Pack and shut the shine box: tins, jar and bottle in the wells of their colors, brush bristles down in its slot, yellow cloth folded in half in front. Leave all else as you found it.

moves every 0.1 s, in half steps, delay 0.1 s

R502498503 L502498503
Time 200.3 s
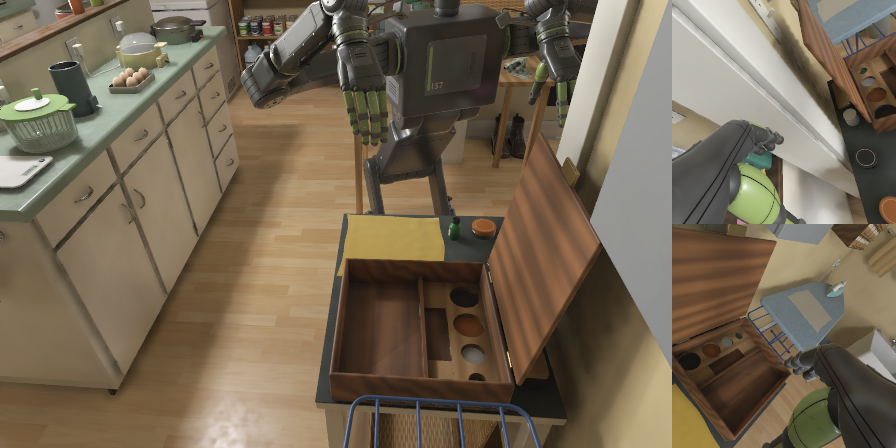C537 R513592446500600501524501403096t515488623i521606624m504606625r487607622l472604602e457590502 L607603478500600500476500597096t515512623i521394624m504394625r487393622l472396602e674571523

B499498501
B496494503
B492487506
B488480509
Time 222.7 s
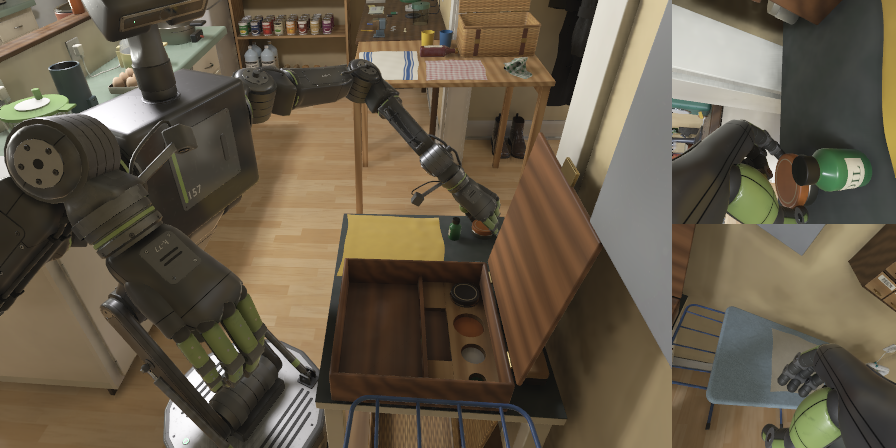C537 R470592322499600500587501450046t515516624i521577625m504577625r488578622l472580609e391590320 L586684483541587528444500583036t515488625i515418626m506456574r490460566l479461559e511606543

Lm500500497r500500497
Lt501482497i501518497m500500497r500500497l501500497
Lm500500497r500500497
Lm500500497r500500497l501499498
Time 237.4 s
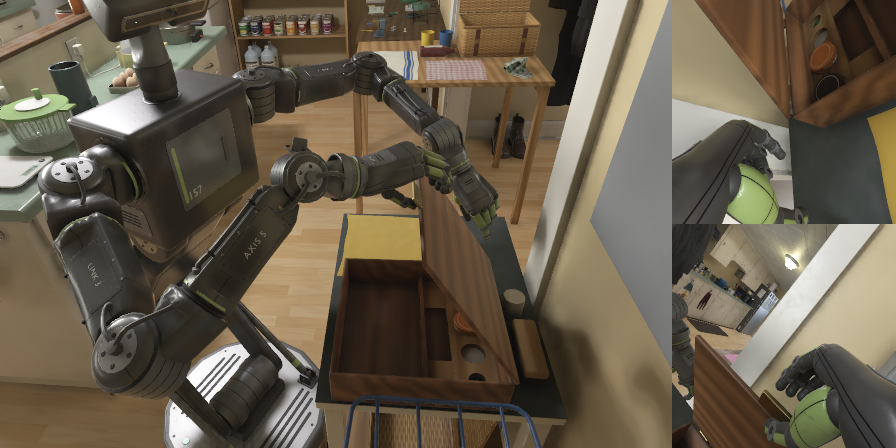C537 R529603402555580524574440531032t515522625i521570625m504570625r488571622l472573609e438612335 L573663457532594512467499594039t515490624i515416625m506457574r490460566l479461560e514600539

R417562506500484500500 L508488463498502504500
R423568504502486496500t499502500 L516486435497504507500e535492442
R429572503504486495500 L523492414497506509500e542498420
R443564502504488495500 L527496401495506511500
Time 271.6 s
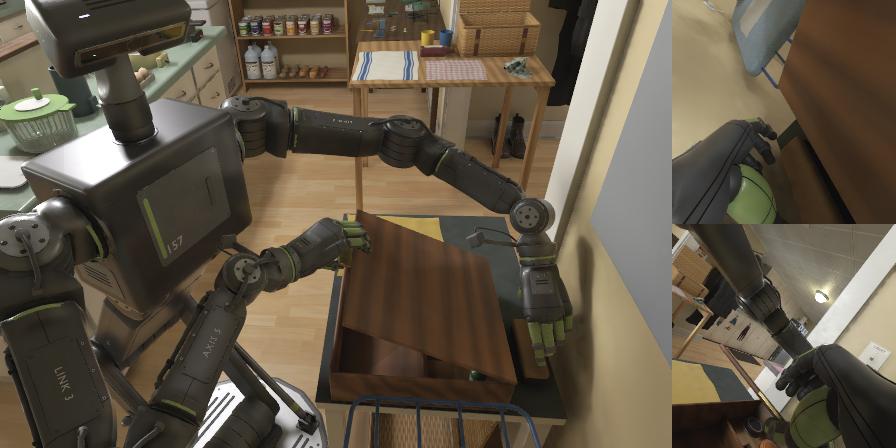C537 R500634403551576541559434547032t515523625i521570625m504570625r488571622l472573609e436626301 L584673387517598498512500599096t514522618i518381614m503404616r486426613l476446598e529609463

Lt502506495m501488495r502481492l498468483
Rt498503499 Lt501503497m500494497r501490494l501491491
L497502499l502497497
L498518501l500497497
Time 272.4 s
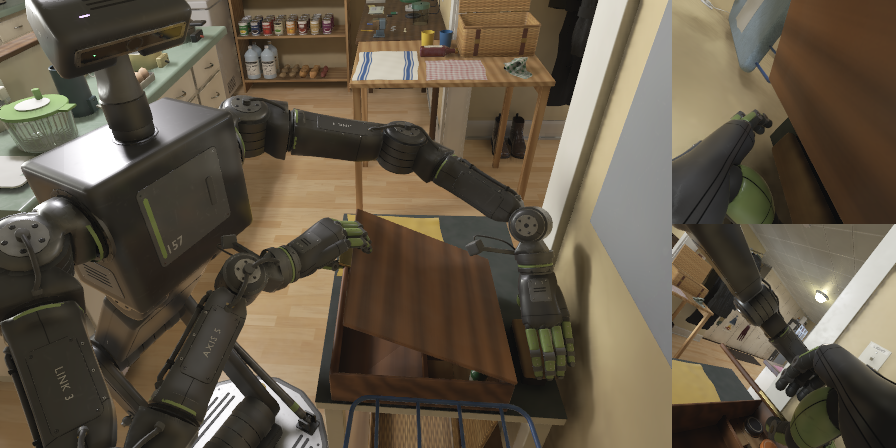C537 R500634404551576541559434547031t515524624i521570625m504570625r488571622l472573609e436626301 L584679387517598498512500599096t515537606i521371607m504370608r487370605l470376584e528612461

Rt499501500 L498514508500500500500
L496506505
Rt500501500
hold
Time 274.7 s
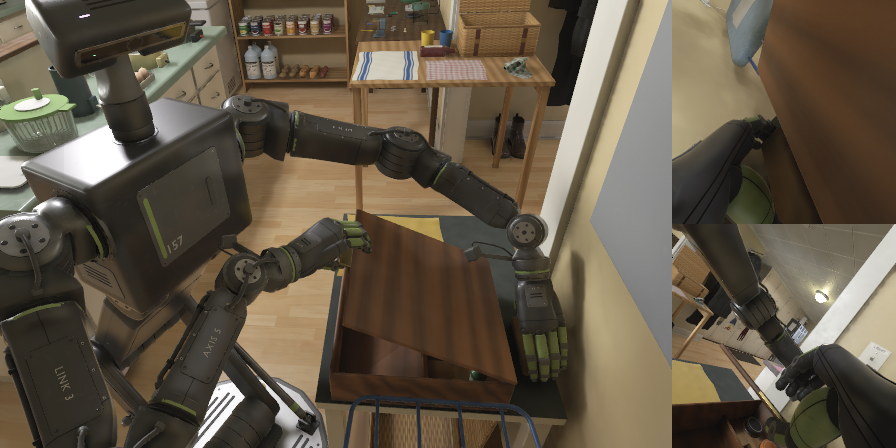C537 R500634404551575541559434547032t515523624i521570625m504570625r488571622l472573609e436626301 L584683389517599498512500599096t516523616i521380614m504381619r487384616l472390598e528615461

L496450519
L495444549t499491504i499508504m499510503r502503501e502466552
Rt499501500 L494444577e495468571
L496450590e487472577
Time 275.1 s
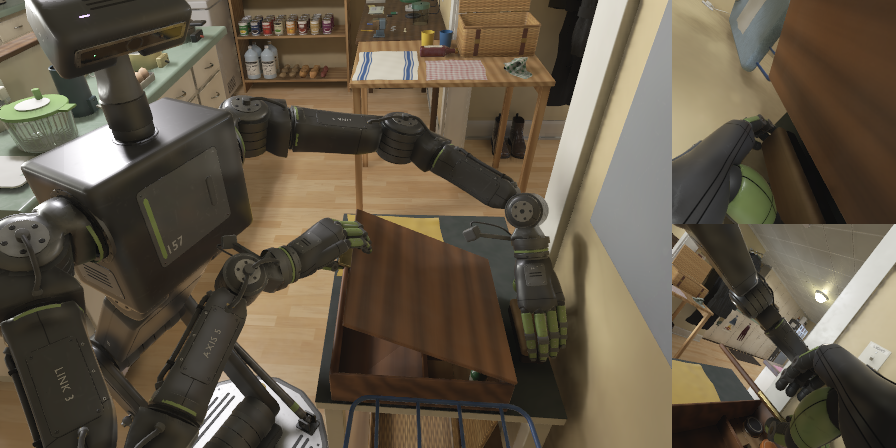C537 R500634403551575541559434547032t515523624i521570625m504570625r488571622l472573609e436626301 L584674396517598498512500599096t516522617i521380614m504381619r487385617l472390598e528610468

L497456592
Rt500502500 L497460592
L496460590
L496462593t498491503
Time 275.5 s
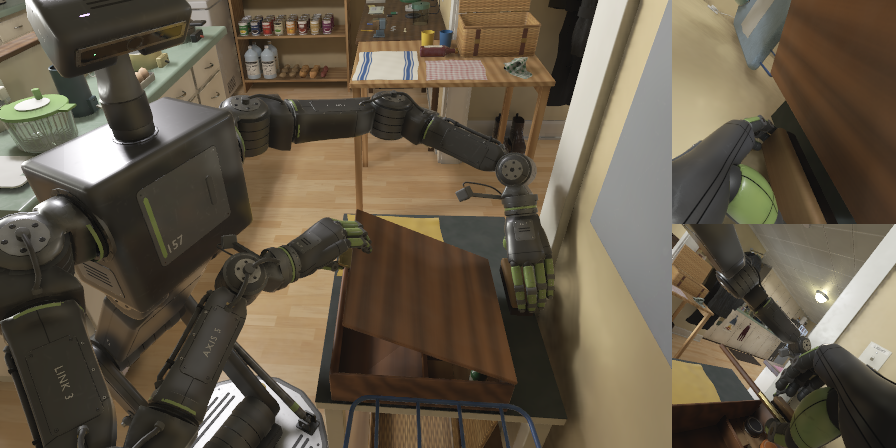C537 R500634404551575541559434547033t515522624i521570625m504570625r488571622l472573609e436626301 L584665416517598498512500599096t516523617i521380615m504381619r487386617l472390598e524605485

Rt500503500 L492466595
L488468596
L482474595
L477484593500498500500t497492503
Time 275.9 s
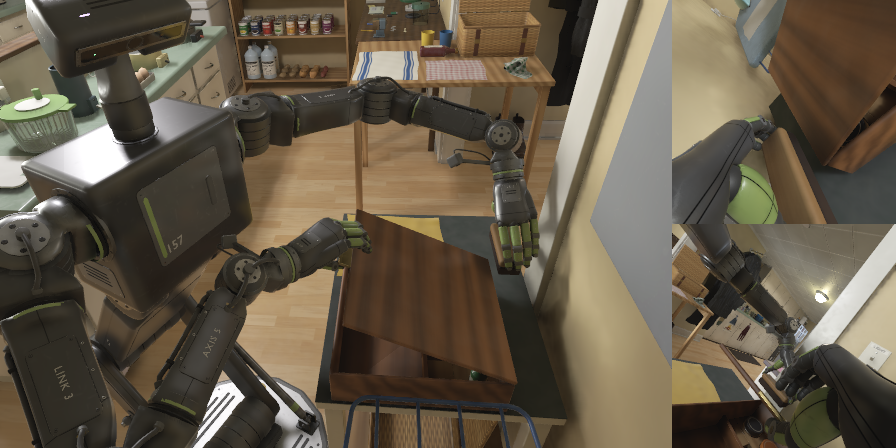C537 R500634404551575541559434547032t515523625i521570625m504570625r488571622l472573609e436626300 L582658437517598498512500599096t516522617i521380615m504381619r487386617l472390598e518602499

L473498591
L467512586
R504488499 L464524575
R516466499498502501500 L473526552
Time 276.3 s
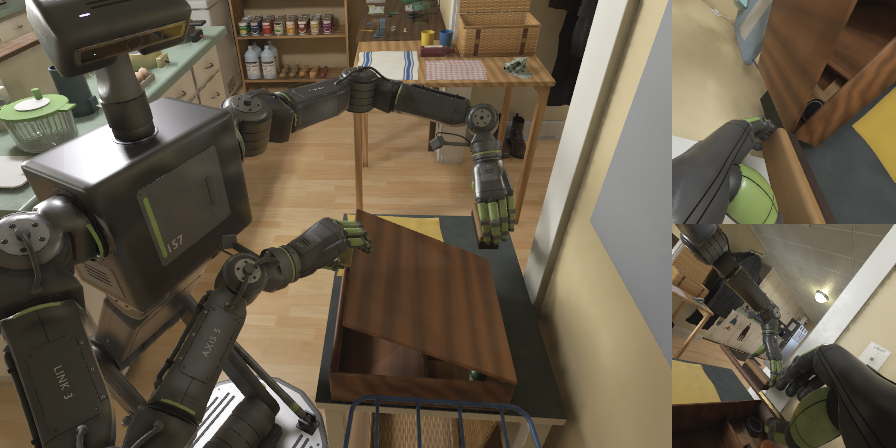C537 R500634404551576541559434547032t515523625i521570625m504570625r488571622l472573609e436626300 L576659457517598498511500599096t516523617i521380615m504381619r487386617l472390598e508600511

R530444499495504503500 L483520528
R547426497495506506500 L491510511
R557416495495506506500
R564414495495508506500 Lt498493502r503502501
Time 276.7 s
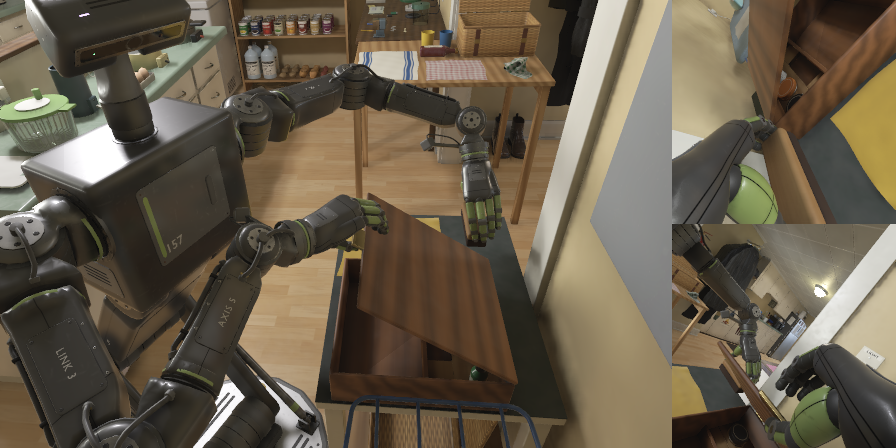C537 R509621403550578537563438547032t515523625i521570625m504570625r488571622l472573609e444615301 L573663463517598498511500599096t516523617i521380615m504381619r487386617l472390598e504599515

R570420493496508505500e540408523 L497496499
R575426492498508501500e533420523
R579432492501508497500e529442529 Li498509504e504498499
R584442491503508498500
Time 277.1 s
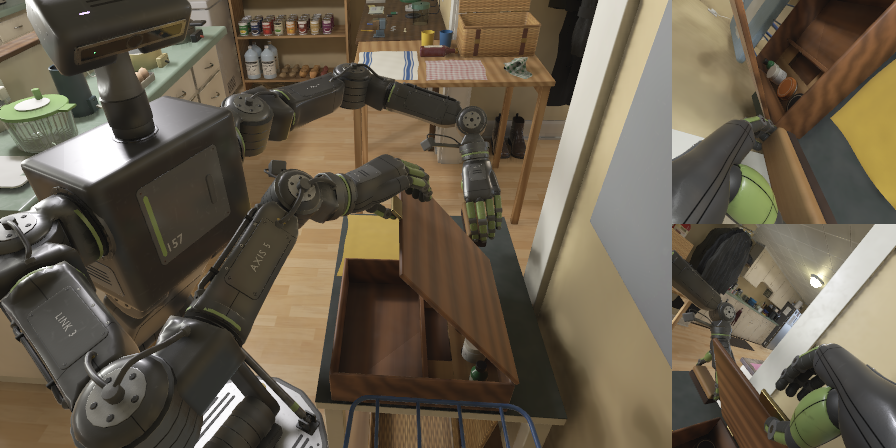C537 R525605401549581532567441545031t515524625i521570625m504570625r488571622l472573609e453595305 L573664463517599498511500599096t516522617i521380615m504381619r487386617l472390598e504599515

R590446490504508495500t500501499
R594460489503508493500
R597468489503508493500
R600478490504510495500
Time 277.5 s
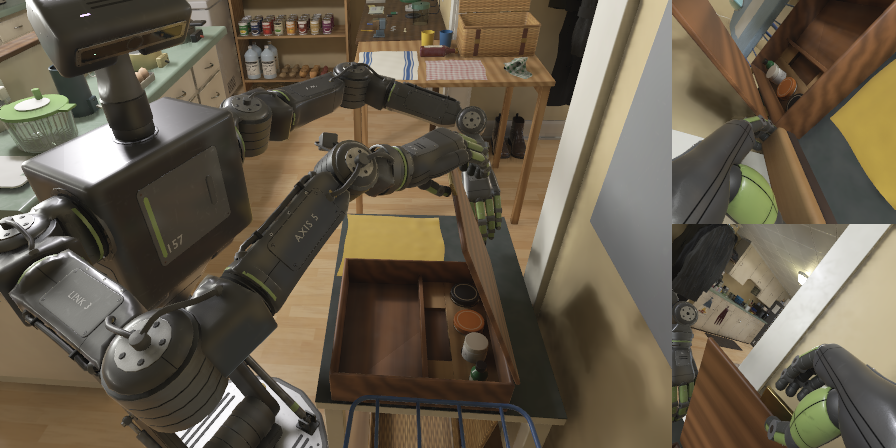C537 R546595399554579531568438540031t515524624i521570625m504570625r488571622l472573609e459587313 L573663463517598498511500599096t516522617i521380615m504381619r487386617l472390598e504598515

R599484488503510493500e532486553
R590492490503508493500t499500500
R575498490503508493500
R556500493t500499500e520490544 Lt497495502r503503501
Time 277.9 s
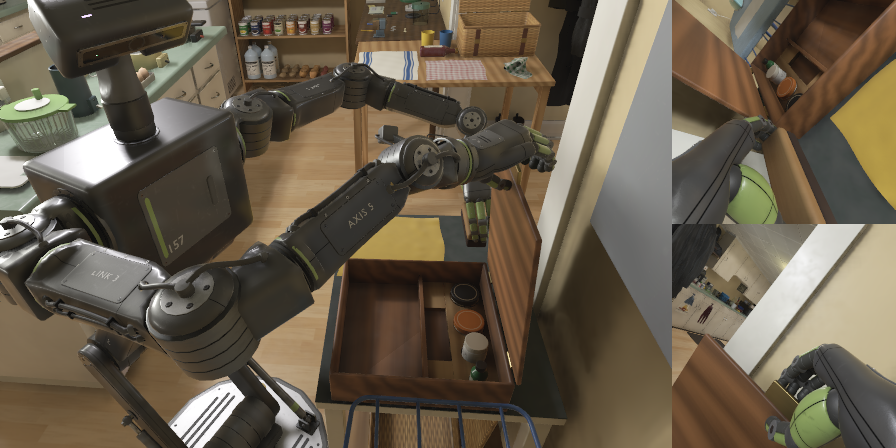C537 R567592397558576529568435534031t515524624i521570625m504570625r488571622l472573609e466584324 L573663463517599498511500599096t516522617i521380615m504381619r487386617l472390598e504598515

R540502495502504496500e511478534 L489492495
R530500494e511486531 L468482485
R525496495501504497500 L450474469
R522480497 L442474443
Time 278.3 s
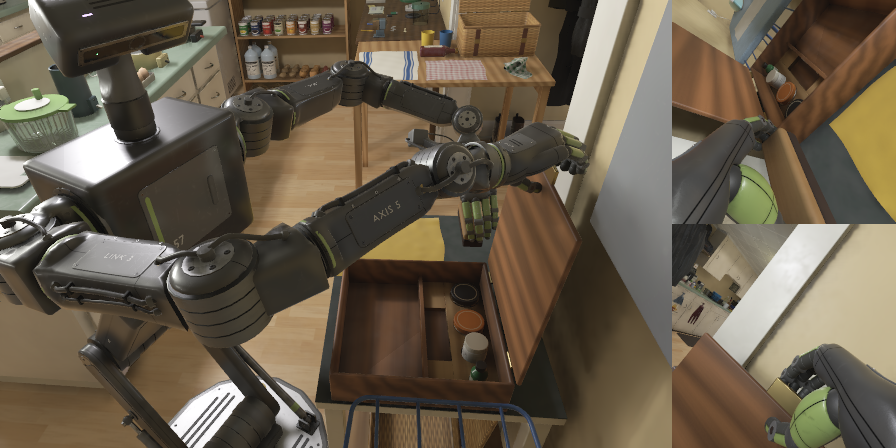C537 R577593396560575528568434532032t515524624i521570625m504570625r488571622l472573609e469581331 L569661461517599498511500599096t515523617i521380615m504381619r487387617l472390598e502597517

R518466498 L440480420
R512456497 L447488405t499494501
R506460498 L456494400
R501478497 L459496397500498500500
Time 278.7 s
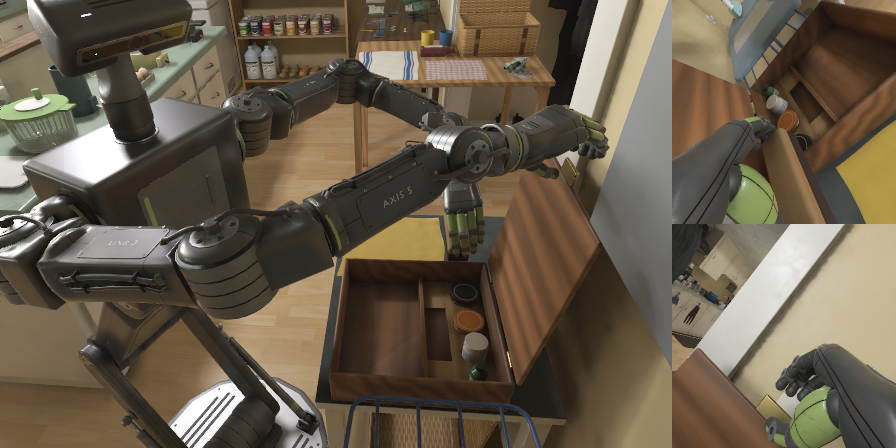C537 R581585396561574527567433531032t515524624i521570625m504570625r488571622l472573609e470578337 L558658443517598498511500599096t516522617i521380615m504381619r487387618l472390598e500596518

L460498396i499511505m499511503
L462502398
L462508398e545512452
L461514401e546512444
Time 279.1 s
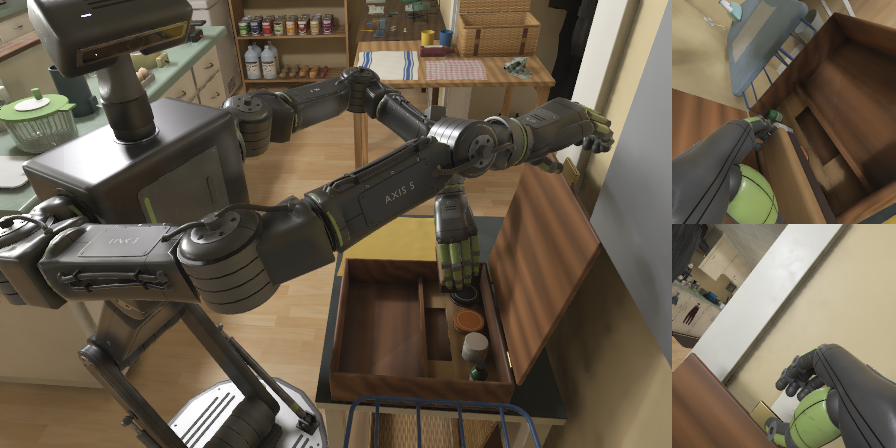C537 R582584396561574527567433531032t515524624i521570625m504570625r488571622l472573609e470577338 L550659421517598499510500599096t517521617i521379615m504381619r488387618l472390598e508599511

L464520406e544516441
L469532419e538518442
L475540439e527520455
L484540470
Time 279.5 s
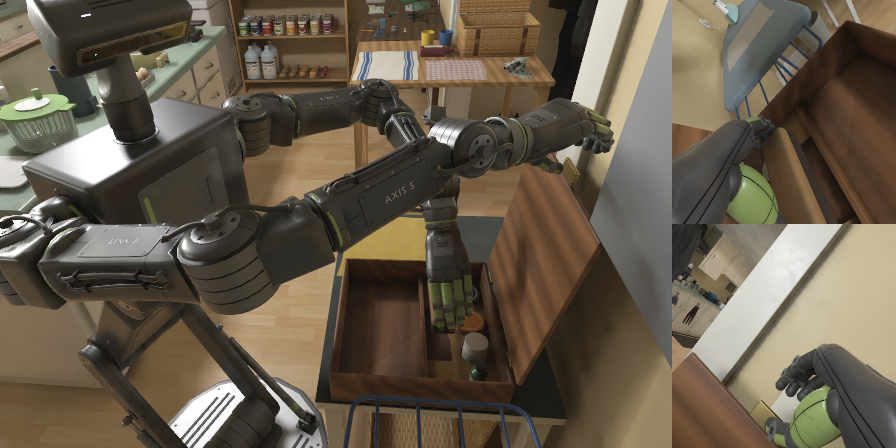C537 R582584396561574527567433531032t515524624i521570625m504570625r488571622l472573609e470577338 L543665402517598499511500599096t517521617i521379615m504381619r488387618l472390598e518602499

L493534493
R494496502 L498516501t496496502
hold
hold
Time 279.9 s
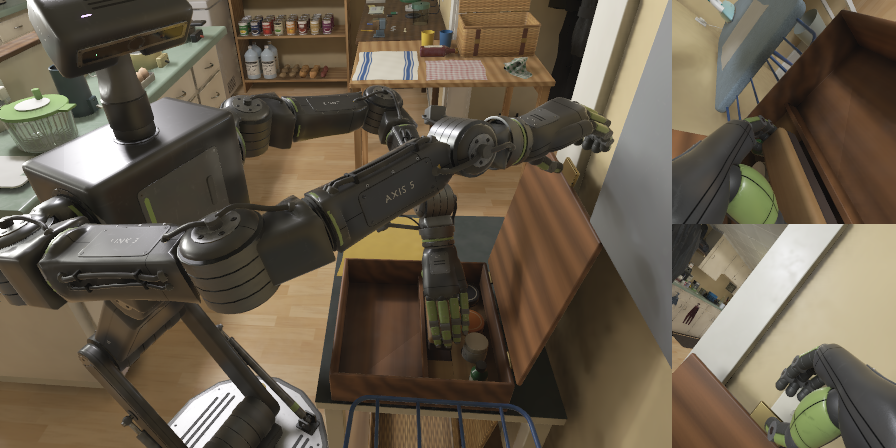C537 R582584396561574527567433531032t515524624i521570625m504570625r488571622l472573609e470577339 L542671400517598498510500599096t516522617i521380615m504381619r488387618l472390598e519605495

L496496498
hold
hold
hold
R493498500
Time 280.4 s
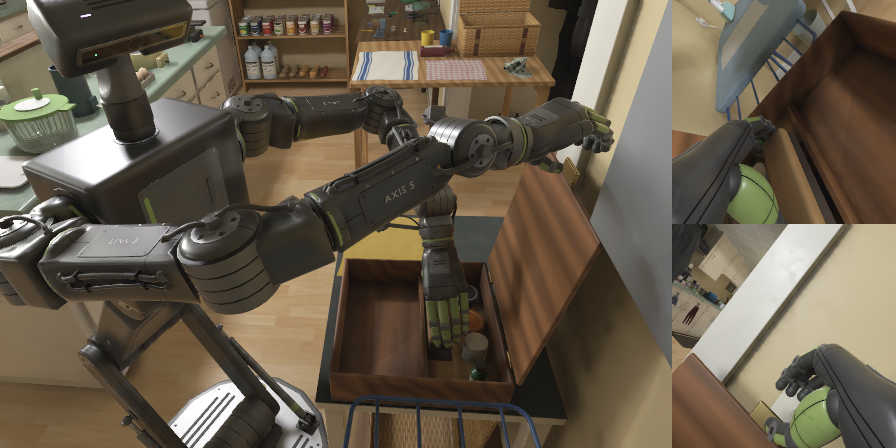C537 R582584396561574527567433531032t515524624i521570625m504570625r488571622l472573609e470577339 L542671400517598498511500599096t515523617i521380615m504381619r488387618l472390598e519605495

hold
Lt499494502m499510502
hold
hold
L497502499
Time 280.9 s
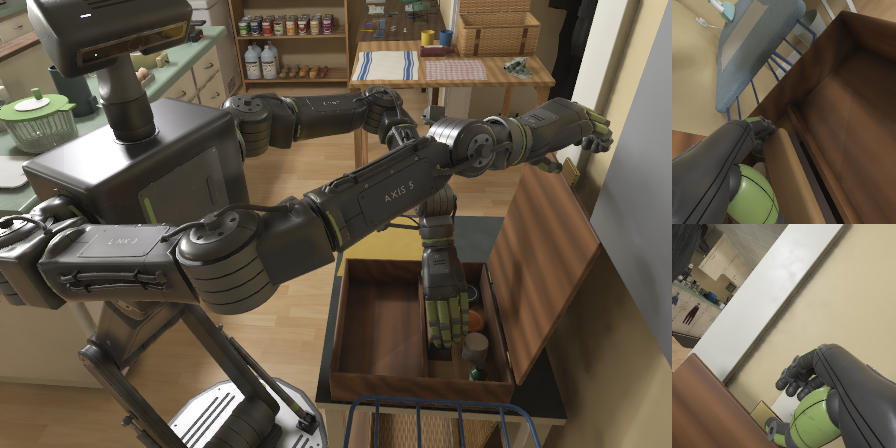C537 R582584396561574527567433531032t515524624i521570625m504570625r488571622l472573609e470577338 L542671400517598498511500599096t516523617i521380615m504382619r488387618l472390598e519605495

L500506500
R494498499 L500508500498500501500
L498508501
L497508499
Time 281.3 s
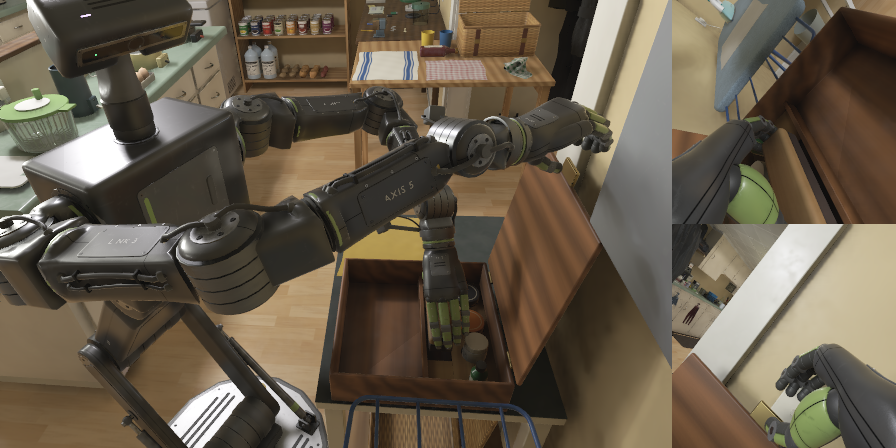C537 R582584396561574527567433531032t515524624i521570625m504570625r488571622l472573609e470577338 L543673400517599498511501599096t516523617i521380615m504382619r488387618l472390598e519606495

L497506499
L497506499
L497506499
L497506499
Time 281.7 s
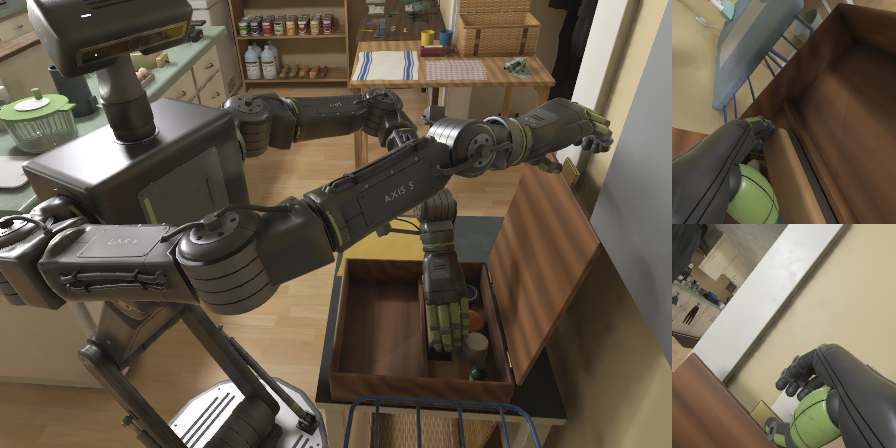C537 R582584396561574527567433531032t515524624i521570625m504570625r488571622l472573609e470577338 L543675400517599497510501599096t516523617i521380615m504382619r488387618l472390598e519607495

L497506499
L497506499
L497506499
L497506499
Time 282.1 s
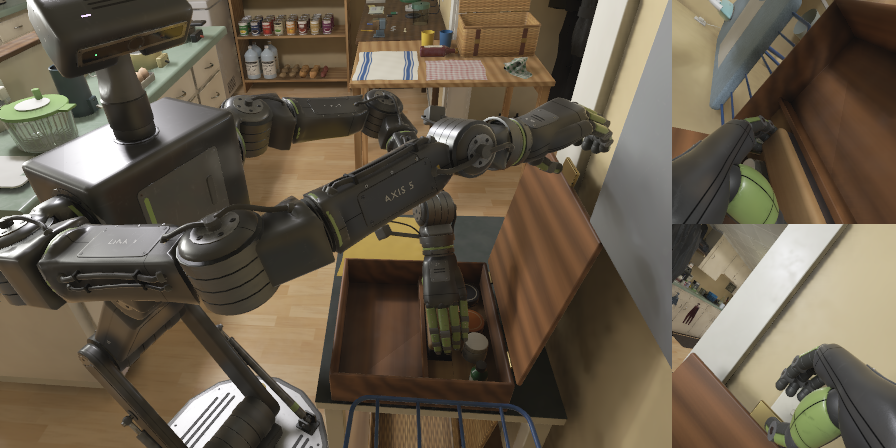C537 R582584396561574527567433531032t515524624i521570625m504570625r488571622l472573609e470577338 L543677400517599497510501599096t516523617i521380615m504382619r488387618l472390598e519608494

L497508499
L499506498
L500506500
L499504498
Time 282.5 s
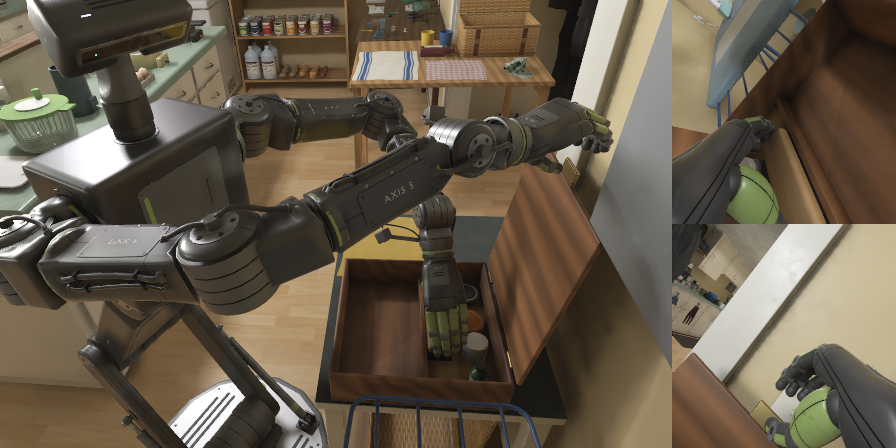C537 R582584396561574527567433531032t515524624i521570625m504570625r488571622l472573609e470577338 L543679400517599497510501599096t516523617i521380615m504382619r488387618l472390598e519609494

L497504499
L497504499
L497504499
hold
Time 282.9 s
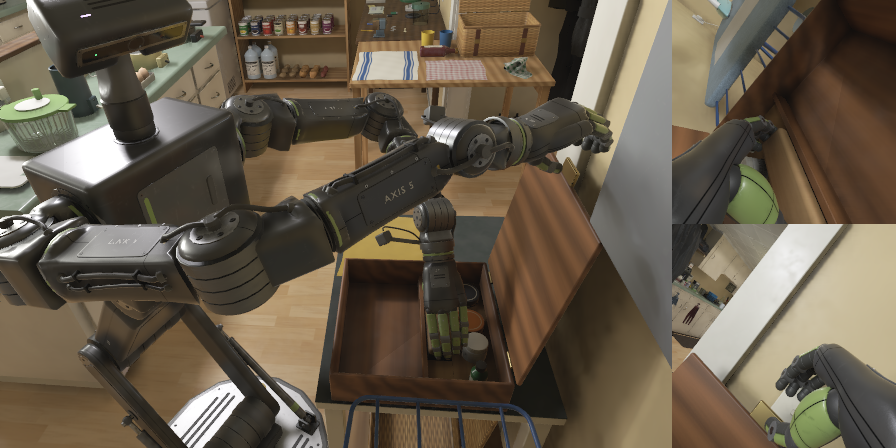C537 R582584396561574527567433531032t515524624i521570625m504570625r488571622l472573609e470577338 L543680400517599497510501599096t516523617i521380615m504382619r488387618l472390598e519609494

hold
Lt500495502i499508503m499508502r502501500
Lt499499501i499503502m500503501r501500500
Lt497501499i500499499m500499499r500499499l500499499
Lt505503498i500497498m500497498r500496498l500497498
Lt501504497i500495496m500495496r501495497l500495496
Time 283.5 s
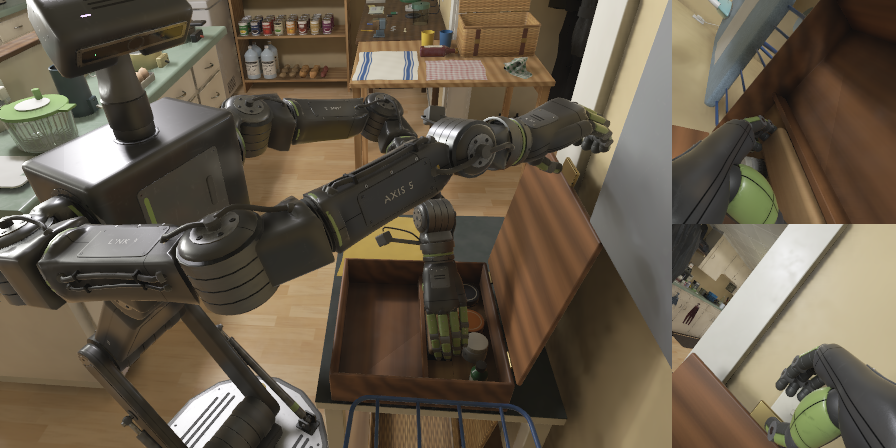C537 R582584396561574527567433531032t515524624i521570625m504570625r488571622l472573609e470577338 L543681400517599497510501599096t515524617i521378614m505380618r487387617l472389597e519609494

Lt499507495i500493494m500493493r501491493l499490492
Lt496506495i500495496m500495495r500491493l499492492
Lt498503497i500501501m499498498r500493495
R493494500 L497494499m499501500r500496498l500498498
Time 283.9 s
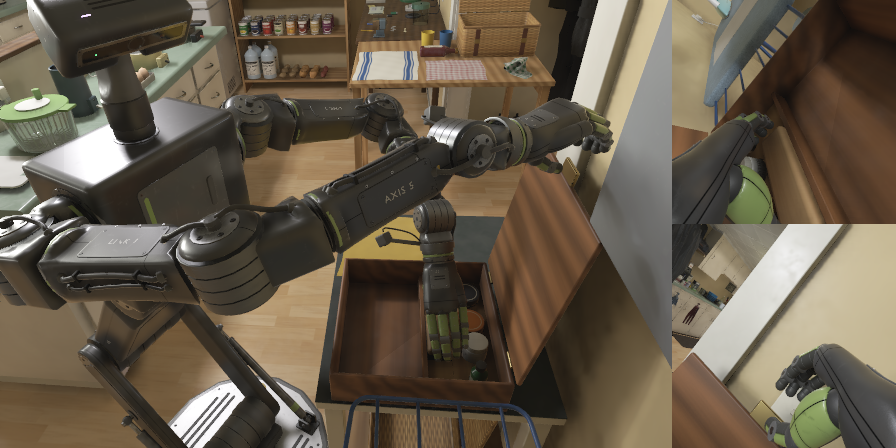C537 R582584396561574527567433531032t515524624i521570625m504570625r488571622l472573609e470577338 L543681400517599497510501599096t515532611i521372609m505373612r488377610l471380589e519609494

R477484501 L497478499
R455472504 L494458499
R424470506 L489438498
R401474507e463472436 L483424500
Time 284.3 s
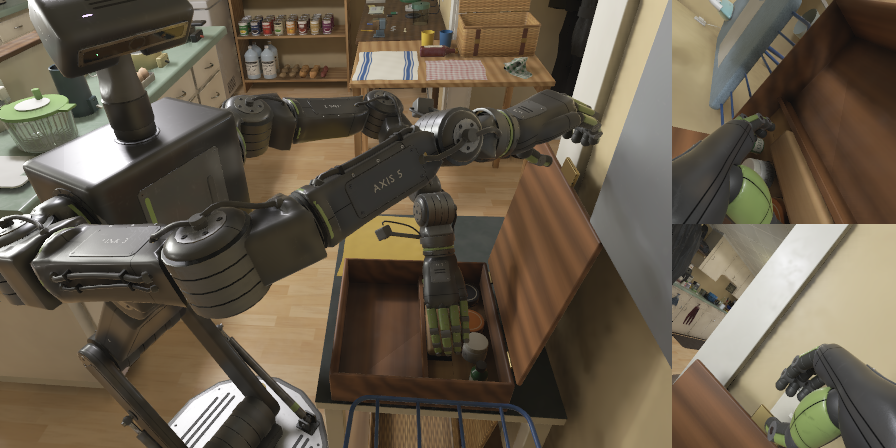C537 R576580397561574527567433531032t515524624i521570625m504570625r488571622l472573609e468574334 L543675400517599497510501599096t515532611i521375612m504374612r488374609l470378588e519608495

R392482508e464486437 L478422500
R396488511e468496447 L478428500
R416498509 L481452501
R443502505 L488478501
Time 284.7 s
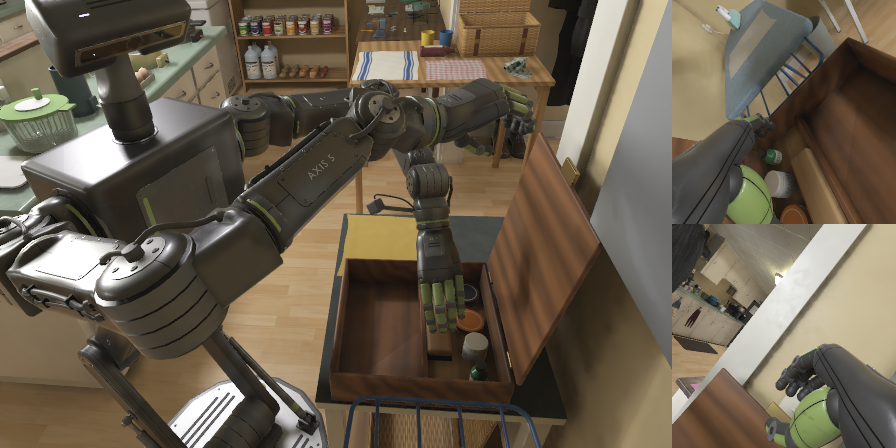C537 R554577398562574527567432531032t515523624i521570625m504570625r488571622l472573609e460571320 L539660400517598497510501599096t515532611i521375612m504374612r488374609l470378588e518603498

R471502503
L497498499
L497498499
hold
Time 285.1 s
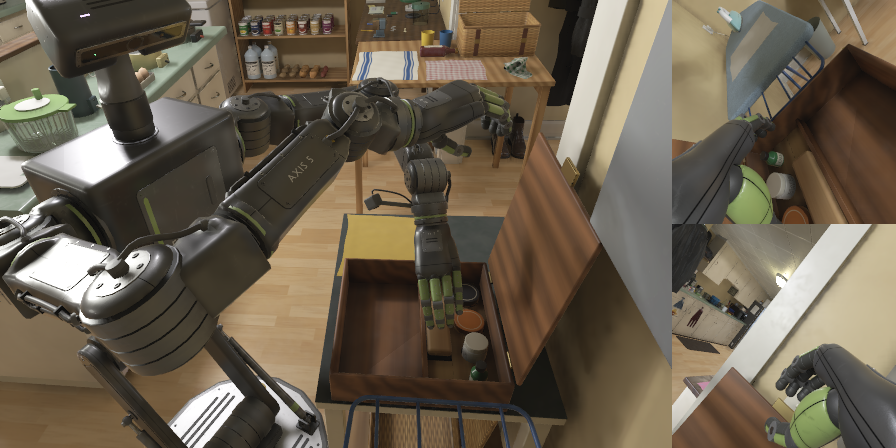C537 R549578399561574527567433531032t515523624i521570625m504570625r488571622l472573609e458572317 L538659400517599497510501599096t515532611i521375612m504374612r488374609l470378588e518602498

hold
B495505506
B486513517
B477523529
B468531539
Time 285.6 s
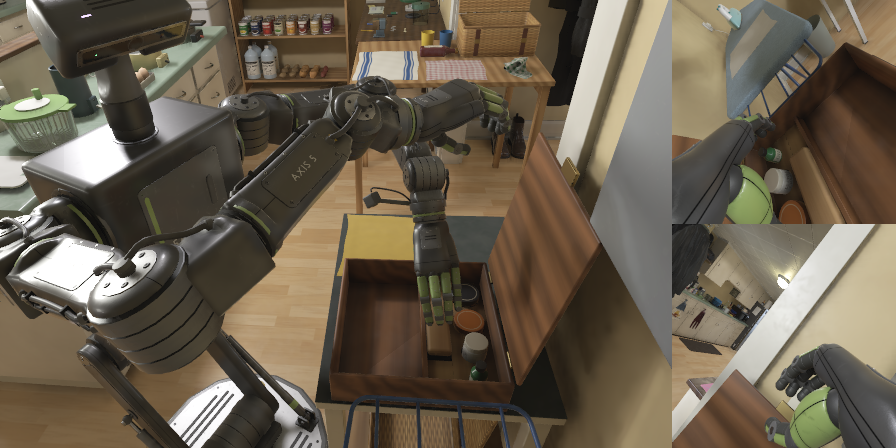C537 R549578403560574529567433532032t515523624i521570625m504570625r488571622l472573609e459571321 L538659405517599499508500600096t515532611i521375612m504374612r488374609l470378588e515602504

B461536546
B456540552
B455542554
B455541554
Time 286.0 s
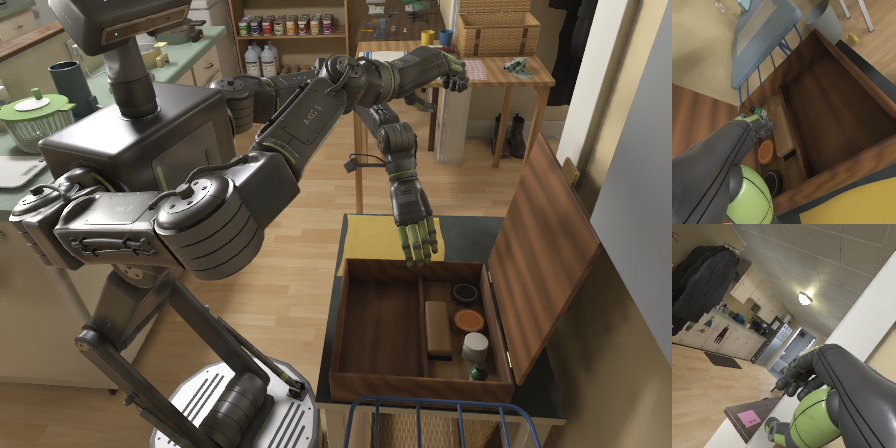C537 R541577445556574537562433541032t515523624i521570625m504570625r488571622l472573609e465571349 L530658444517599500495501600096t515532611i521375612m504374612r488374609l470378588e495602538

B458538551
B464533544
B471528536
B480520525
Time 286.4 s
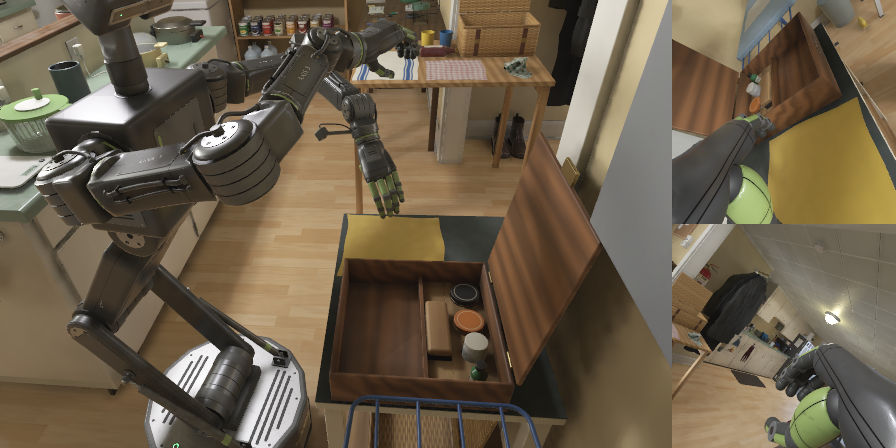C537 R527578488550574545555433550032t515523624i521570625m504570625r488571622l472573609e466571381 L516658485517599502480501598096t515532611i521375612m504374612r488374609l470378588e468602572

B489510514
hold
hold
hold
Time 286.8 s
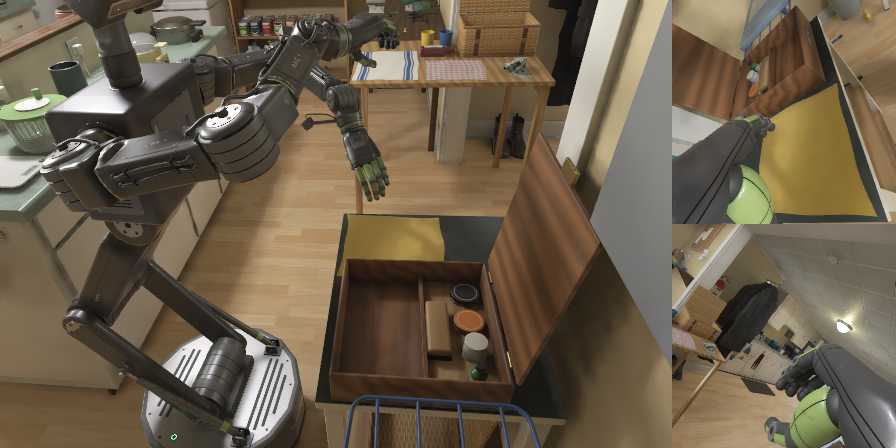C537 R521578501548574547552433553032t515523624i521570625m504570625r488571622l472573609e465572391 L510658498517599503474501597096t515532611i521375612m504374612r488374609l470378588e457602582

hold
hold
hold
hold
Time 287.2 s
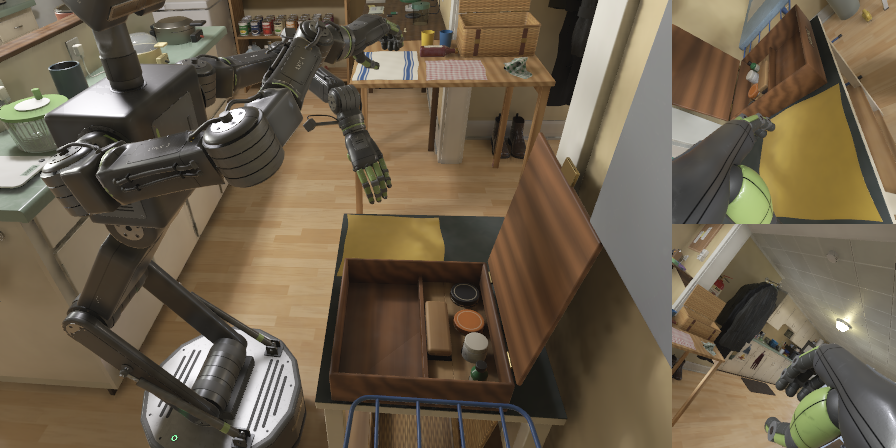C537 R522578500547574547552433553032t515523624i521570625m504570625r488571622l472573609e465571391 L511659497517599504475501597096t515532611i521375612m504374612r488374609l470378588e457602582

hold
hold
hold
R488516489499506503500 L496500501500494500500t500493506i500513509m500512509r500512509l501510509
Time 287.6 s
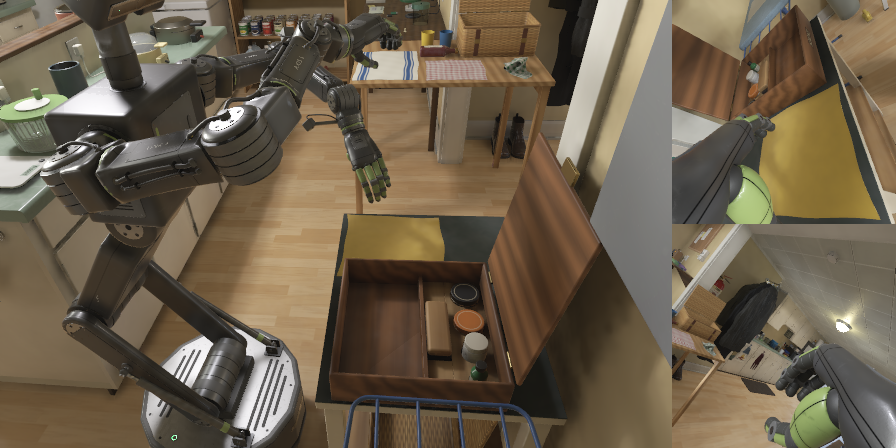C537 R521578500548574547552433553032t515523624i521570625m504570625r488571622l472573609e465571391 L510659497517599504475501597096t515532611i521375612m504374612r488374609l470378588e457602582

R478536479499512506500t500493500i500507500m500507500r500506500l500507500 L491502501498490501500t500488508
R473560468497516507500r500507500 L490502500497488502500i500513509m500512509r500513508l501510508
R471580462494520509500e503538479 L492502498498488501500t500493504i500512507m500512506r500513506l501510508
R471592457495520511500i500502500e502542482 L493504497498488501500i500514505m500513504r500513504l501511508
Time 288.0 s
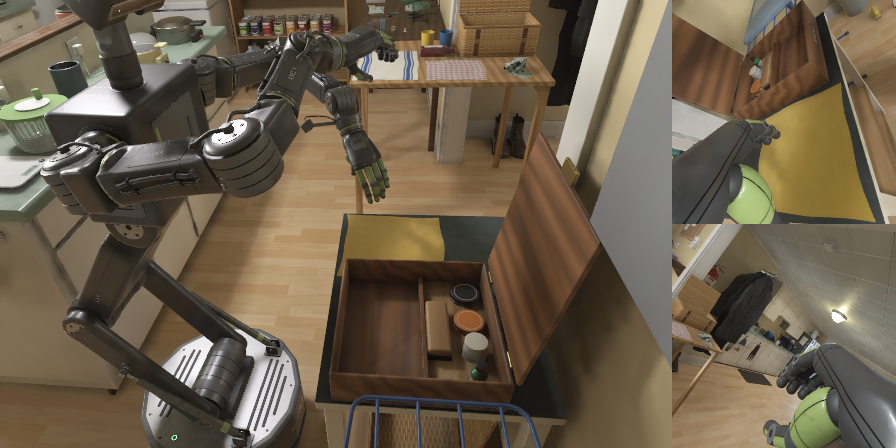C537 R518586496549576543558435549042t515519624i521575625m504576625r488576622l472579609e466576388 L509659497515599503469502595096t515522618i521387621m504386621r488386618l472389597e456602582

R470592460497520509500e501542480 L492506498498486501500t500497502i500514503m500513502r500511502l500510506
R471592462497520509500t500499501 L491506501497486502500t500493504i500510501m500512501r500513500l500509505
R471592462495520511500 L491506501497486502500t500487504i500512500m500512500r500512500
R471592462495520511500 L491506501498484501500t500486503i500511500m500512500r500512500l500502501
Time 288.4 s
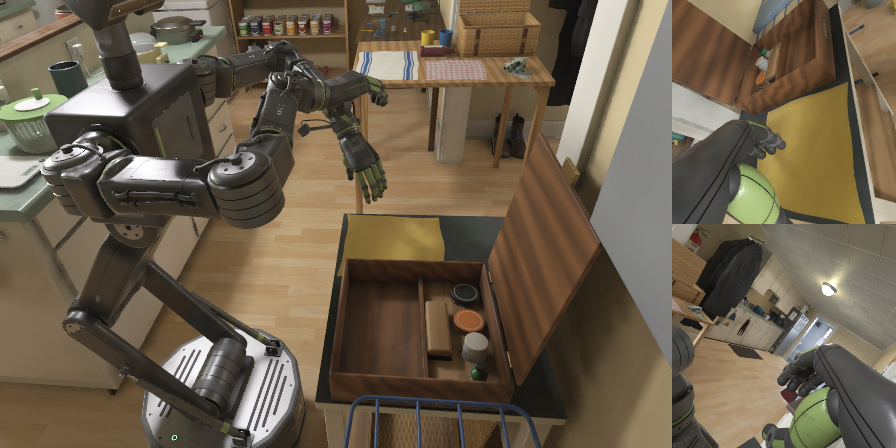C537 R512606487549581533570441541046t515516624i521577625m504577625r488578622l472580609e466586384 L508661497514599503459503591096t515517621i521404626m504402625r488402621l472401605e455603583

R471592462495520511500e501544494 L492508498498484501500t500486502i500511500m500512500r500512500l501509503
R471592462495520511500e498544497 L492510498497486502500t500489500i500511500m500512500r500512500l501511503
R471592462495520511500e497550495 L490510500497486502500t500491499i500504500m500505500r500505500l500513501
R473592460495520511500e494552499 L491508501498484501500t500491500i500504500m500505500r500504500
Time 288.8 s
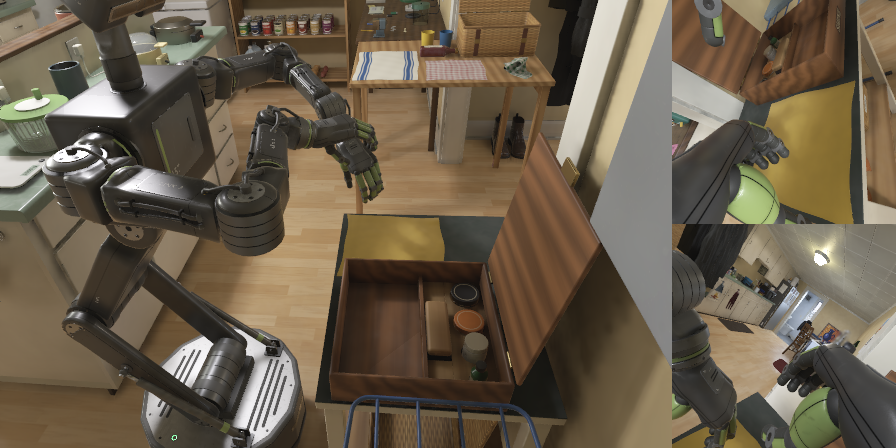C537 R506627478547585523580448531046t515516625i521577625m504577625r488578622l472580609e466597382 L507663498512599502449504586066t515499625i521419626m504418626r488418621l473413610e454604584

R473594460495520511500e492554503 L491510501499484503500t500489500
R471592462497520509500e490556500 L493510500499486503500t500499500m500501500
R472592463497520509500e488556501 L492510498498486501500t500494499i500505499m500503499
R474592462495520511500e486556500 L490510500497486502500t500496500i500501500m500501500
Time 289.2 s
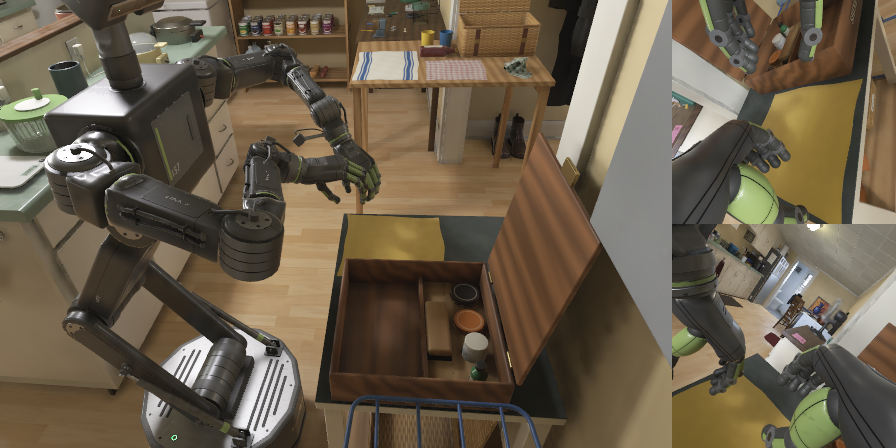C537 R500648469543589514587455520046t515516625i521577625m504577625r488578622l472580609e464609381 L505666498510600502439504579051t515489625i521422626m504422625r488422621l473420609e453605584

R476594465495520511500e485554506 L491508501497484502500t500495500i500499500
R480596470495522511500e485556513 L491510501498484501500t500495500i500501500m500501500
R484592477495522511500e485554517 L493512500498486501500t500499500i500499500m500499500
R490576485497516507500e487544516 L492512498498486501500m500499500
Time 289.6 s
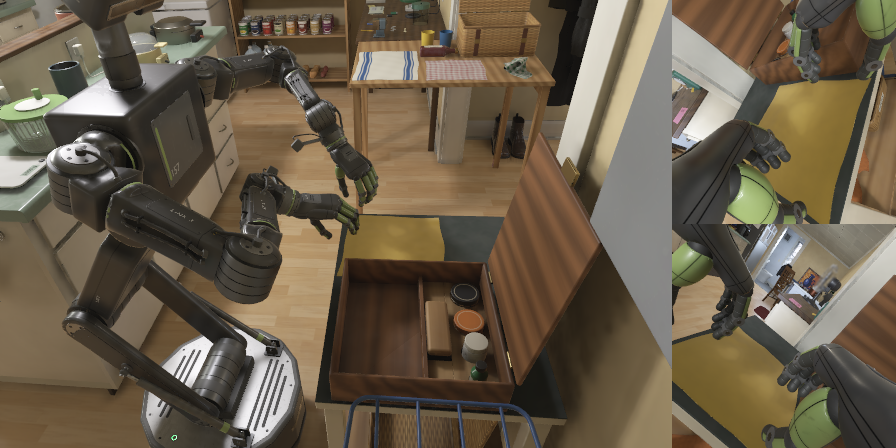C537 R495669462537593505592462507046t515516625i521577625m504577625r488578622l472580609e460621382 L504668499508600501430505572045t515484624i521424625m504423625r488422621l473420609e452606584

R495552493498510504500e492528513 L490510500498486501500
R498528497 L490512500497484502500
L491512501497484502500
L493512500499486503500
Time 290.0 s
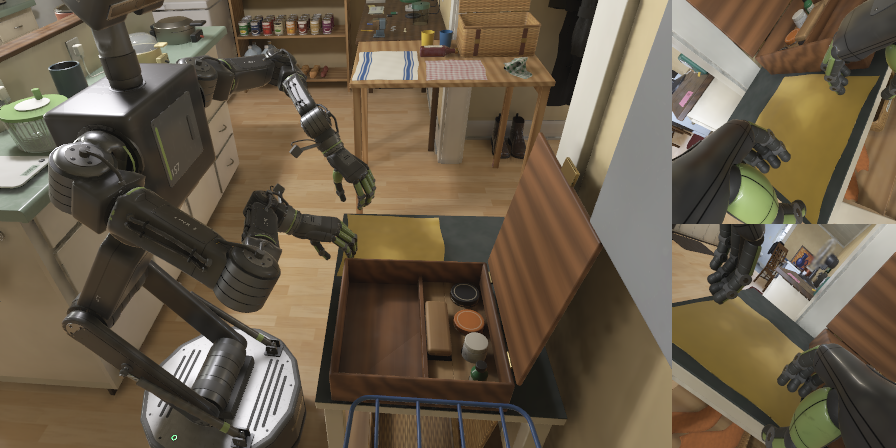C537 R493682460534594500594466500046t515516625i521577625m504577625r488578622l472580609e458628385 L502671499506600500423505563046t515484624i521423625m504423625r488422621l472420609e452608584

L493512500499486503500
L493514500498486501500
L491514501498488501500
L493512500498490501500
